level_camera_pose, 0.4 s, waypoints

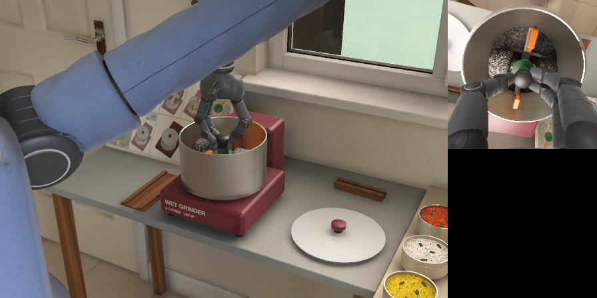R -13 659 1349, 1 100 -1, -93 1 36, 27, tips 0 -26 176, 15 23 177, -15 24 178. Base. Camera 867, -1 46 89, 100 2 0
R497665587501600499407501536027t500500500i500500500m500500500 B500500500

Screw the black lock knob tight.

R496665587500600499444501583012t500526489i500481493m500478492
